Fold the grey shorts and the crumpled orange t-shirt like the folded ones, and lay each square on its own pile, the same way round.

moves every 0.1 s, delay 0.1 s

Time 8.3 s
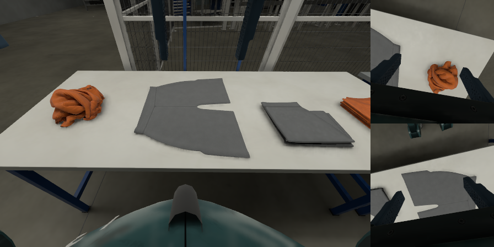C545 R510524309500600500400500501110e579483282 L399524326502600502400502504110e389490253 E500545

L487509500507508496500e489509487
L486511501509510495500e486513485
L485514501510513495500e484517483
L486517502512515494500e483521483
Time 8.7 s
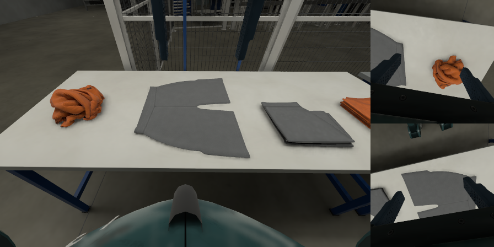C545 R510524309500600500400500501110e579483282 L395527326507599510401506514110e384494247 E500545

L488520504514516494500e482525482
L491522507516518495500e482529483
L496524510518521495500e483533485
L503526513521523495500e483539488
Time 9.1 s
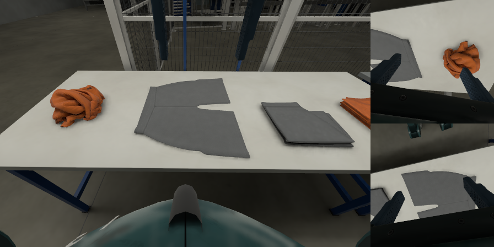C545 R510524309500600500400500501110e579483282 L388537328522593529410509542110e376505240 E500545

L511525517523524496500e485542491
L520524521526524498500e488543496
L531522524529525499500e490547501
L539520525529525499500
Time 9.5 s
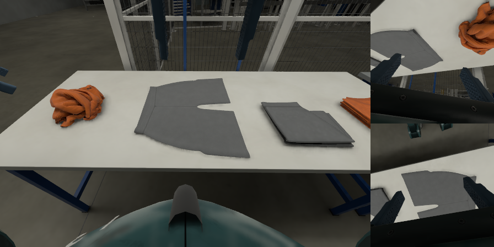C545 R510524309500600500400500501110e579483282 L391546334539580545428497569110e369523236 E500545

L542521524523521498500
Re501500500 L539527520512515496500e501544523
L533534514500510495500e504532524
L530537510492507496500e507526528
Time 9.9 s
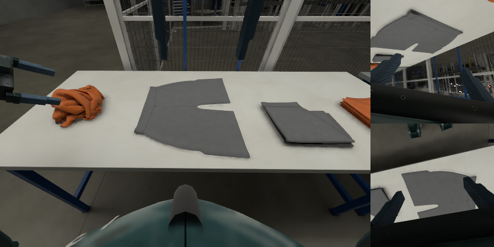C545 R510524309500600500400500501110e579483282 L410558345561558554455469584110e368544243 E500545

L533540508488507497500e509523531
L538537507488508499500e511517534
L540533506488509502500e513512536
L542530505488510505500e515505538
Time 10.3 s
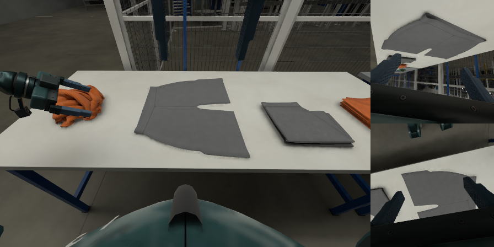C545 R510524309500600500400500501110e579483282 L425575349569562537464484592110e372554256 E500545

L541526503490510508500e517501538
L537522502491510510500e518497536
L533519501492510512500e519492536
L529516501493510514500e520487534
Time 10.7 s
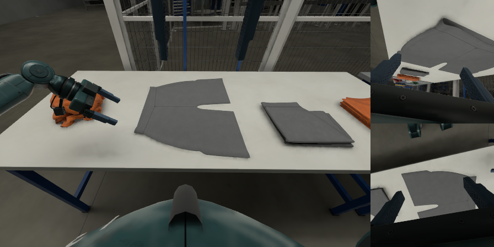C545 R510524309500600500400500501110e579483282 L443587351565574516480497598110e380556273 E500545

L523513501494509516500e521484532
L517510502496507517500e520480528
L511507502498506517500e519480524
L507504503499505517500e518479520
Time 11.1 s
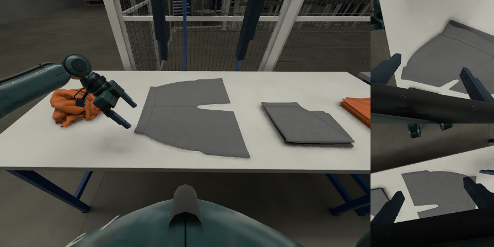C545 R510524309500600500400500501110e579483282 L454593352547588501494502600110e389548287 E500545

L502502504499504516500e518479518
Re501499501 L499500505500503516500e517479515
L496499505501502515500e515481512
L495497506501502513500e514483510
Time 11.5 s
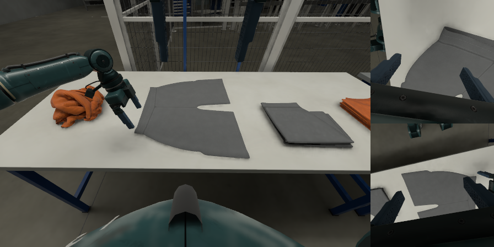C545 R510525309500600500400500501110e579483282 L455595353524597497500503600110e397540295 E500545

L494495505501501512500e512482507
L494495504501501510500e510484505
L495496504501500508500e507490503
L497497503501500505500e505492502
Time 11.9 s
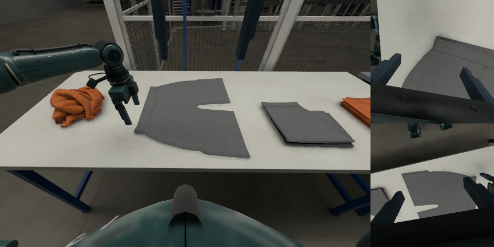C545 R510524309500600500400500501110e579483282 L453592355506600499501501600110e402532298 E500545

L498499502501500503500
L499499501
hold
hold
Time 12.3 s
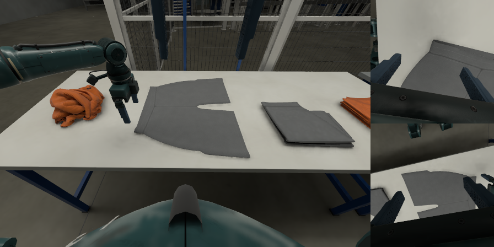C545 R510524309500600500400500501110e579483282 L452591356500600500501500600110e404529299 E500545

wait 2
R498501499499500501500
R495502498498501503500
R491503496496502506500e503501502
R487503494494502510500e505502502
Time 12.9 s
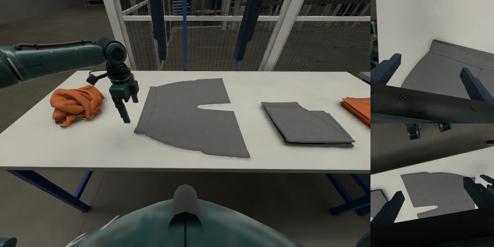C545 R509524309498600498400498502110e579483283 L452591356500600500501500600110e404529299 E500545

R482504492492503512500e506505504
R478503491490505514500e506508506
R475500490488507517500e508509506
R473496489486509519500e510511506
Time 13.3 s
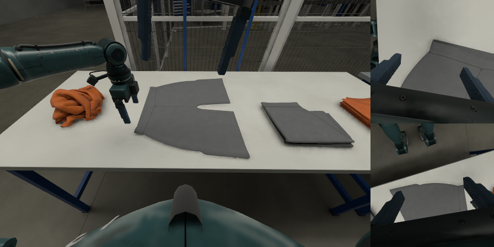C545 R501526306480597487402481509110e581486284 L452591356500600500501500600110e404530299 E500545

R471492489483510521500e510513507
R469487490481512523500e511514508 L500500500
R469481494478515523500e512515508
R470475499475518524500e513516508
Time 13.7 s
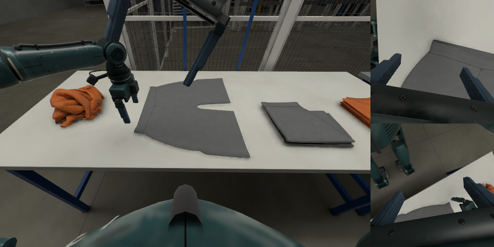C545 R488522301448580471416456531110e585491287 L452591356500600500501500600110e404529299 E500545

R473470507472520524500e514518508
R478467515469522524500e514519508
R484465526465524523500e515521507
R491467537463526522500e515522506
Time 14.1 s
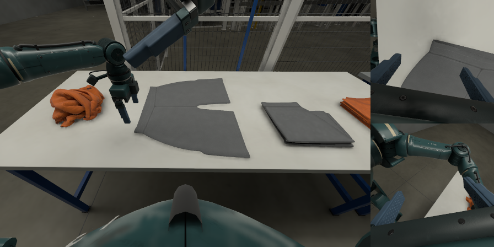C545 R476510304415541467449453572110e591498291 L452591356500600500501500600110e404530299 E500545

R498473548461527520500e515522505
R507482557458528518500e515522504
R515494565455529516500e515524504
R523509568454529514500e515524502
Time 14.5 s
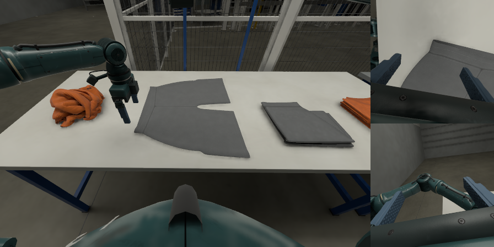C545 R476498325400499496496499600110e597507293 L452591356500600500501500600110e404529299 E500545

R530525569453530512500e514523501
R536541565453530509500e515522499
R542555557453529507500e515520497
R546566545453528505500e513518496
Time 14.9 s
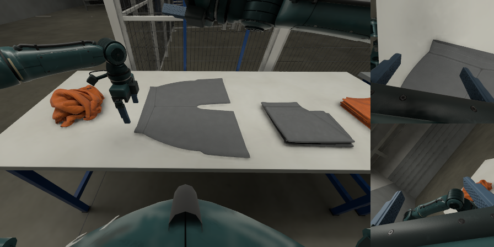C545 R489509354410495544530566569110e603517293 L452591356500600500501500600110e404529299 E500545

R548571532455528502500e513514494
R549574518457527500500e512513494
R549575505458526498500e512511493
R549574492460524497500e510509493
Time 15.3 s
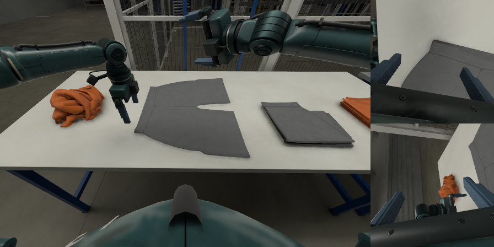C545 R510540368435532569540592495110e610525291 L452591356500600500501500600110e404529299 E500545

R547567481463523495500e511508492
R545560472465521494500
R543551467468519493500
R541543465471518492500
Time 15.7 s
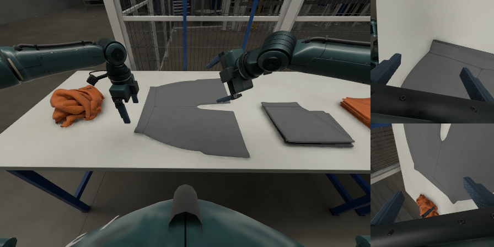C545 R531570360462573557531568433110e615529287 L452591356500600500501500600110e404529299 E500545

R537534464474516491500
R534526464477514491500
R531518466480513492500
R528513470482511492500
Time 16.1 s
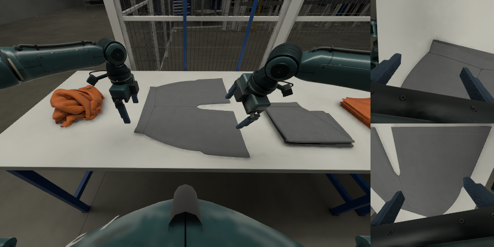C545 R548586343483594529516532406110e618530283 L452591356500600500501500600110e404530299 E500545

R524510473485509492500
R519507477488508494500
R514504482491506495500
R511502487493504496500
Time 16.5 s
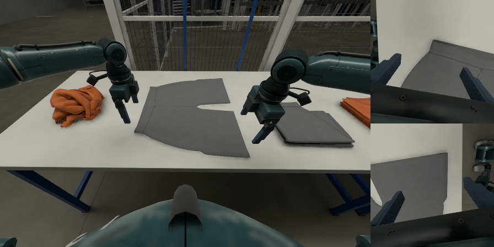C545 R558591331496600508503508400110e620530281 L452591356500600500501500600110e404530299 E500545

R507501491495502497500
hold
hold
hold
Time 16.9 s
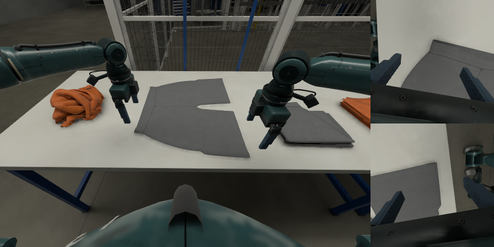C545 R562591326500600500499500400110e620530280 L452591356500600500501500600110e404530299 E500545

R500506501500500500490 L500506502500500500490
R500512501500501500477 L500512504500500500477
R500517502 L500517505
R499518502500500500471 L500518505500500500475
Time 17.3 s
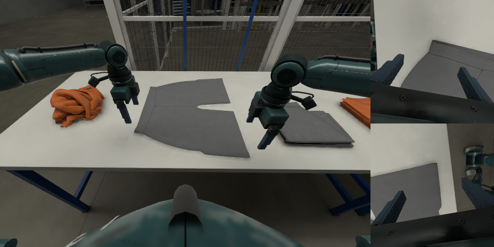C545 R562594327500600500499500400099e620531281 L452594357500600500501500600096e404531300 E500545

R499520502 L500520505
R499522501500500500471 L500522505500500500474
R499523502 L501523504
R500524501500500501482 L501525503500500501483
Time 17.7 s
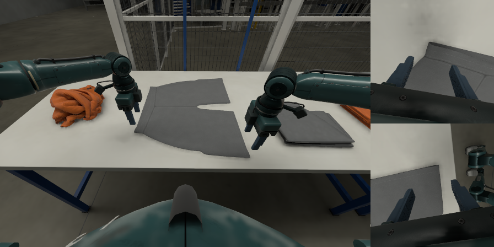C545 R561602327500600500499500400063e620534282 L452602359500600500501500600062e406535301 E500545

R500524501 L500524502
R500523501 L500523501
R500521500e497506504 L500521500
R500519500e497504503 L500518500
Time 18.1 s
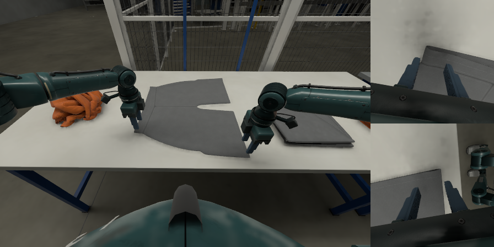C545 R561613328499600500499500400045e619539283 L452613360499600500501500600045e408541303 E500545

R500517500 L500516500
R500514500 L500515500
R500507500 L500508500
hold
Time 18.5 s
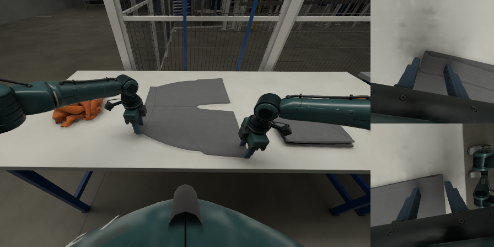C545 R561621328500600500499500400045e618541285 L452621360499600500501500600045e409545303 E500545

hold
R500500500
hold
R500503500 L500503500
R500505500 L500505500
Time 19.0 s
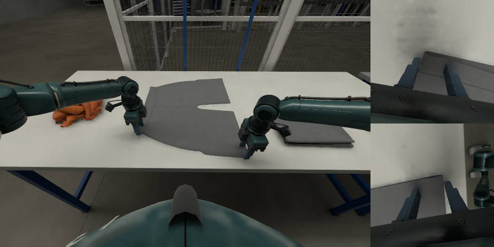C545 R561621328500600500499500400045e618541285 L452621360499600500501500600045e409545303 E500545

R500504500 L500504500
Le501499501
hold
hold
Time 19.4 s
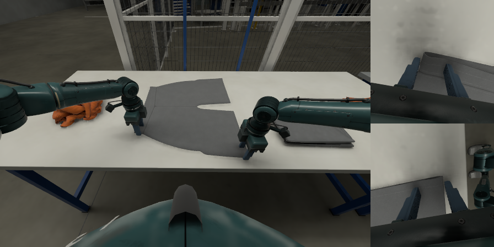C545 R561622328500600500499500400045e618542285 L452622361499600500501500600045e409544303 E500545

R499501501
R499503500
R500503500
R500501500500500500497
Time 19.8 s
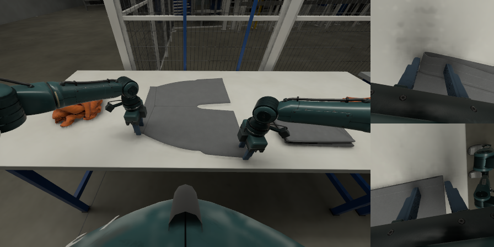C545 R561623328499600500499500400045e617542285 L452621361499600500501500600045e409544303 E500545

R500500500500500500509
hold
hold
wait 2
R500502501
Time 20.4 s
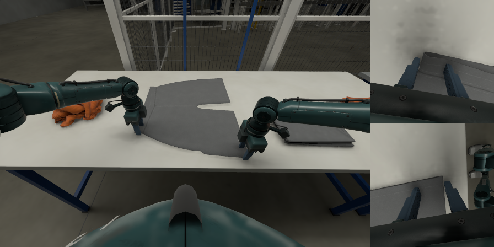C545 R561623328499600500499500400044e618542285 L452621361499600500501500600045e409544303 E500545

R500503501
hold
hold
R500502500500500500490 L500502500499501500490
R500502500500500500490 L500502500499501500490
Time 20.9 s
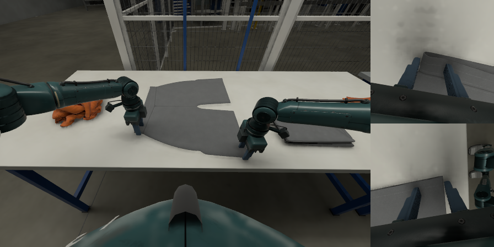C545 R561623328499600500499500400044e617542285 L452621361499600500501500600045e409544303 E500545

R500502499499500500495
R501502499499500500503
R501502499500500500492 L500502499500500500493
R500502500500500500490
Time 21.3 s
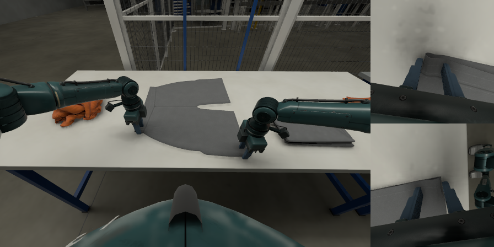C545 R561623328499600500499500400037e618542285 L452621361500600500502500600032e410544303 E500545

hold
R500502499499500499503 L499502499499500500500
R500502499499500499494 L499502499499500500493
R500502499499500500490
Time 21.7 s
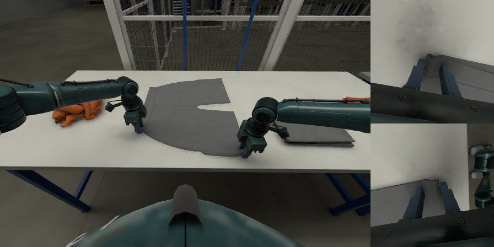C545 R561623328500600501499501400031e617542285 L452621361500600500502500600025e409544303 E500545

R501502499499500500496
R501502499499500500503
R501502499499500500492 L500502499499500500492
R500502499500500500490
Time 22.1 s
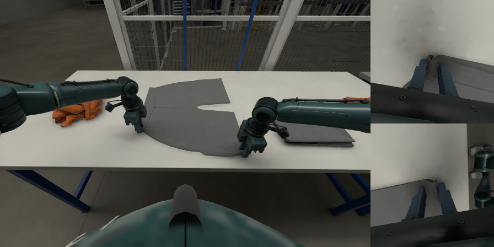C545 R561623328500600500499500400024e617542285 L452621361500600500501500600018e409544303 E500545

R500502499500501500490
hold
R501502499499500500500
R501502499499500500493 L499503500500500500494
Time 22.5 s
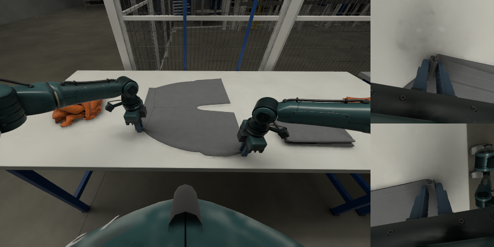C545 R561623328500600501498501400015e617542285 L452621361500600500501500600015e409544303 E500545

hold
L499502499
hold
hold
R501503499499500500495
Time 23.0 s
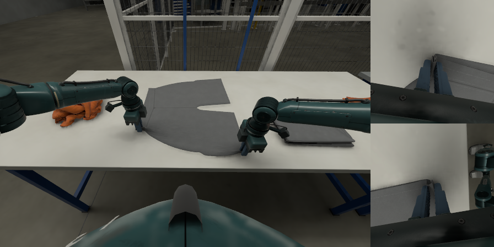C545 R561623328500600501498501400010e618542285 L452621361500600501501499600009e409544303 E500545

hold
hold
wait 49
R501500498 L499499499
R501497498 L499496499
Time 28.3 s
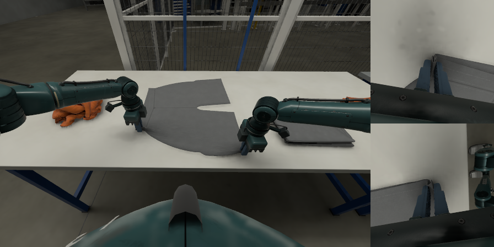C545 R561623328499600501499501400008e618542285 L452621361500600501501499600009e409544303 E500545

R501494497e501494499 L500493499499500500495
R500490497 L500490499
R500488497 L500489499
R500487497 L499489498
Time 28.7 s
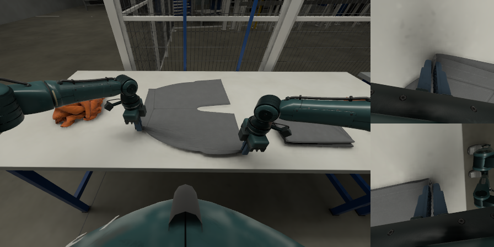C545 R561620327499600500498500400006e618541284 L452619360500600500502500600006e409543303 E500545

R500487497 L500489498
R500489497 L500490499
R501490498 L500491499
R501492499 L499493499
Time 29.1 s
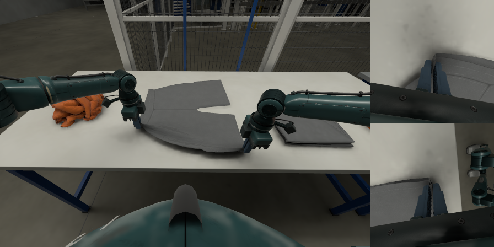C545 R561615326499600500499500400006e619539283 L452615359500600500502500600006e407541302 E500545

R500495499 L499496500
hold
L500500500
hold
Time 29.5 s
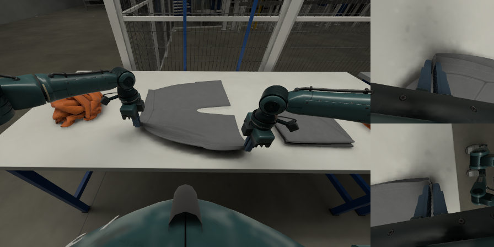C545 R561613325499600500498500400006e620538282 L452613359500600499502501600006e407540302 E500545

hold
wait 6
R500495497 L500497495
R500489494 L500494490
R501486492 L500492487
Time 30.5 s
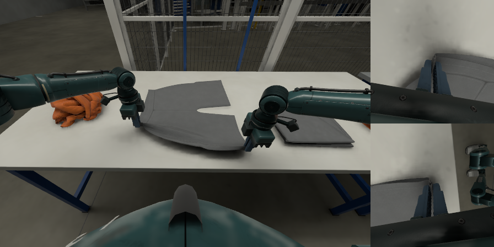C545 R561612325499600500498500400006e620538282 L452613359500600499502501600006e406540302 E500545

R501486491500500499490 L500493486
R500486490 L499493485
R500485490500500500500 L500492484e491490493
R500483488e505492492 L500492483e491490493
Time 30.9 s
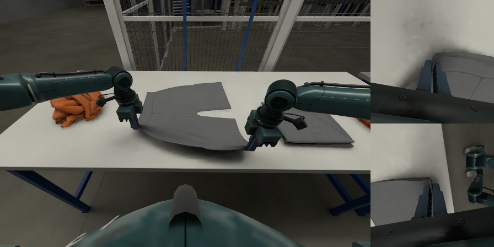C545 R561606321500600500499500400005e622536280 L452609352500600500502500600006e402538299 E500545

R500483487e505490492 L500493481e489495492
R500484486 L499493479
R501485484 L500494478
R501485483 L500494477
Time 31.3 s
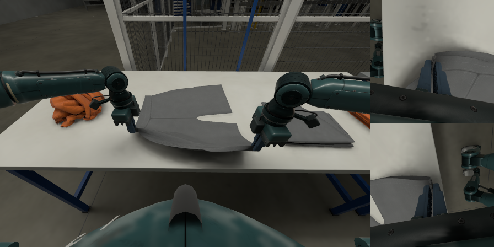C545 R561598316500600500499500400005e624533276 L452606344500600500502500600006e397535295 E500545

R500486482 L500494477
R499487482 L500495477
R500487481 L500496477
R501488481 L499496477
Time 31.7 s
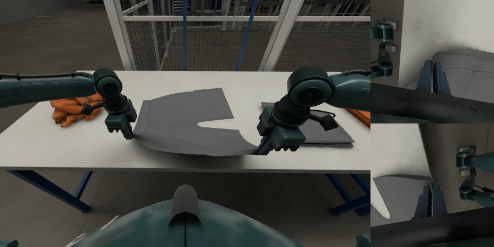C545 R561592308500600500499500400005e627531272 L452603334500600500502500600006e392534291 E500545

R500490481 L499496479
R500491483 L500497480e493495492
R500492483 L500498481
R500493484 L500498483
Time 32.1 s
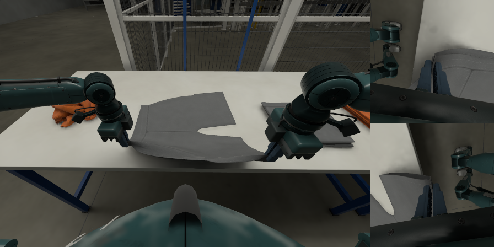C545 R561587300500600500498500400005e629531267 L452602324500600500502500600006e388533287 E500545

R500494485 L500498484
R500495486 L500499485
R501496487 L500499487
R500498493 L500500492
